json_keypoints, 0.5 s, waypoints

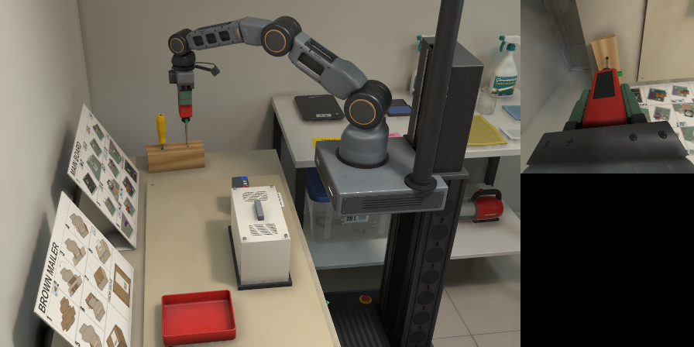R 571 -326 1051, 1 0 -100, -9 100 0, 42. Base. Camera 595 1575 1920, -12 -84 -52, -99 13 2
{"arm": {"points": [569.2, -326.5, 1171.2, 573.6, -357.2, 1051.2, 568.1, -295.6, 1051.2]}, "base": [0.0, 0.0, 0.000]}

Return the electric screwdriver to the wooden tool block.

{"arm": {"points": [568.9, -326.6, 1114.4, 572.9, -352.4, 994.4, 568.3, -300.5, 994.4]}}
